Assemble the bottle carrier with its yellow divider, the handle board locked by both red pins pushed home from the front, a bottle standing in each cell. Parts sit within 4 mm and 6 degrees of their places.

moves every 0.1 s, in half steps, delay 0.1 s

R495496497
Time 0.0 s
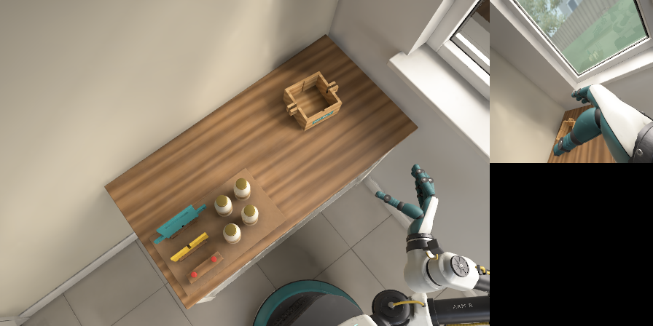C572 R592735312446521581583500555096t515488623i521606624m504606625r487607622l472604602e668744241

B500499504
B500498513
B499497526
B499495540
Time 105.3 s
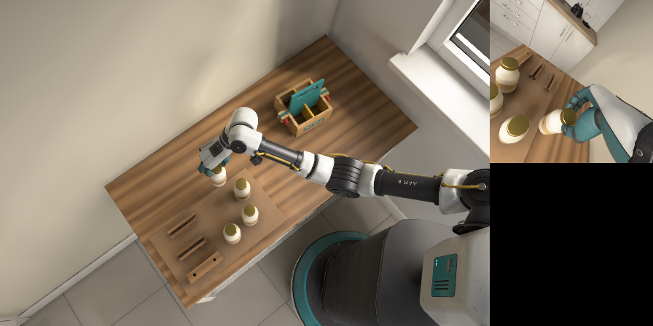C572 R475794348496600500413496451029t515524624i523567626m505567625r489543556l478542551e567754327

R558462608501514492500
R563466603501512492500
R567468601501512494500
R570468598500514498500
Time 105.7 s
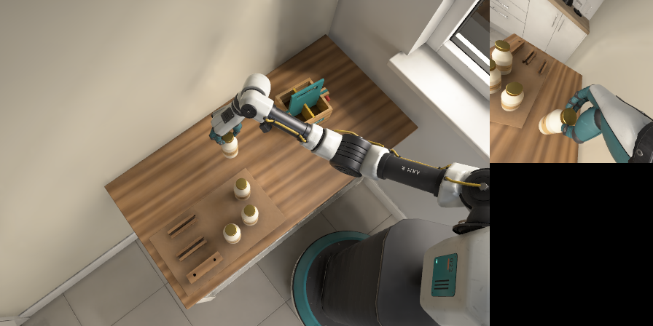C572 R485789369501600500409500458029t515524624i523567626m505567625r489543556l478542551e570751337

R576468599502514500500
R578468597502514502500
R579468593501514504500
R583470592501512504500
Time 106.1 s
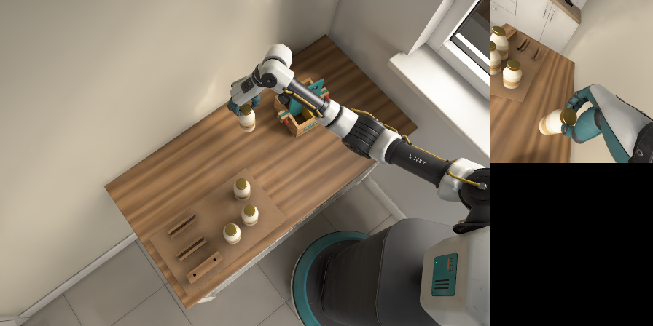C572 R499784390501600501405501468029t515524624i523567626m505567625r489543556l478542551e581750350

R587474590501512504500
R591478587500512502500
R596484582500512500500
R597490578500512500500
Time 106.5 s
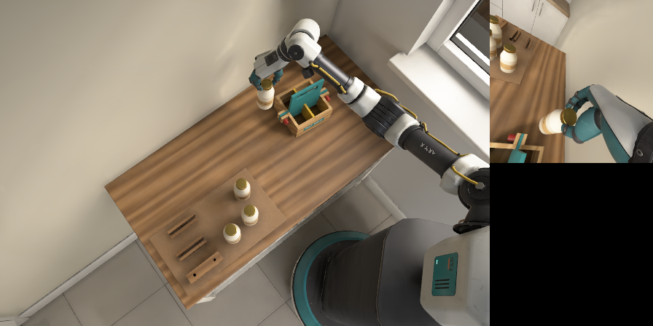C572 R519779412499600501403499477029t515524624i523567626m505567625r489543556l478542551e599746364

R603494575500512498500
R599498565500512498500
R592502554500512498500
R576510535500508498500
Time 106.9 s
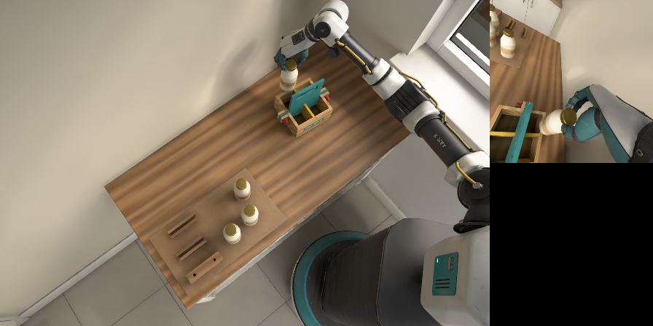C572 R539779427500600500401500486029t515524624i523567626m505567625r489543556l478542551e613741371

R556516509500506498500
R533514491
R516504487
hold
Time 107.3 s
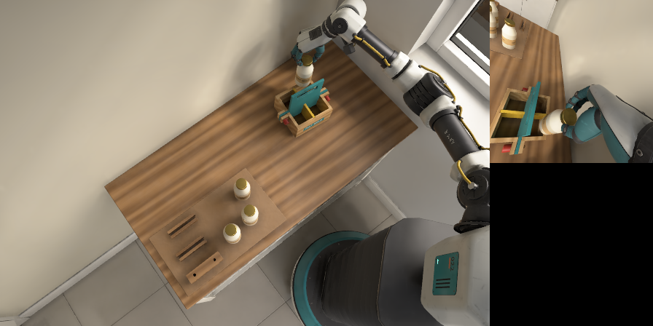C572 R549783430501600500401501489029t515524624i523567626m505567625r489543556l478542551e622740373

R501494496
hold
hold
hold
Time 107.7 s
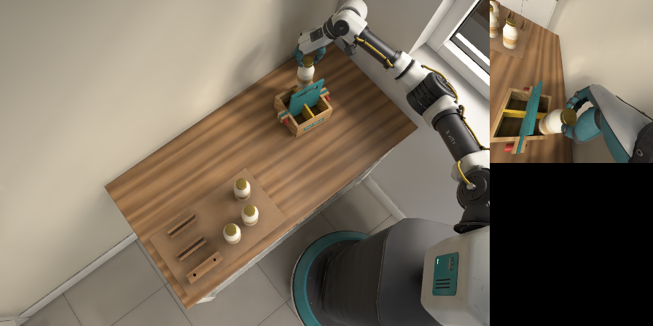C572 R549783430501600500401501489029t515524624i523567626m505567625r489543556l478542551e623740373

hold
hold
R503494493
hold
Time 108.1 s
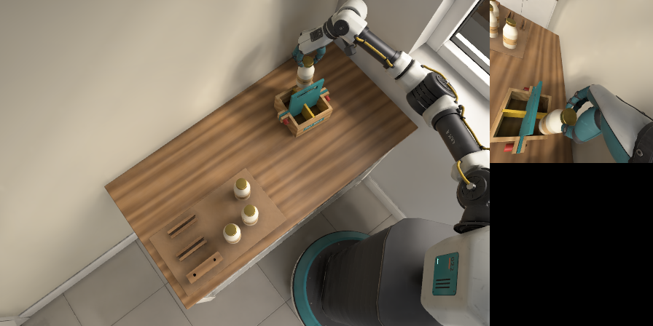C572 R549783430501600500401501489029t515524624i523567626m505567625r489543556l478542551e623740373

R503492495
hold
R503494493
R511500480502496502500
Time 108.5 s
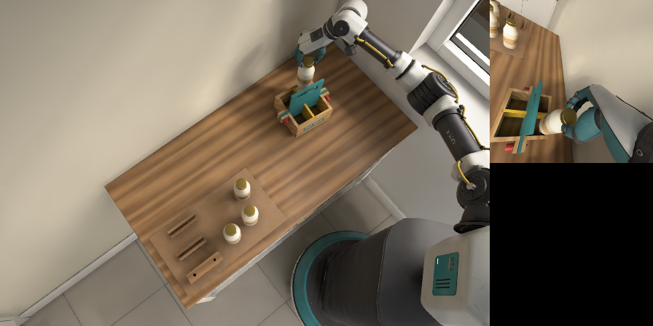C572 R549783430501600500401501489029t515524624i523567626m505567625r489543556l478542551e624740373

R519506467504494501500
R521512464502494502500
R517514469502492502500t501528491i498483495m501487495
R509516482500492502500
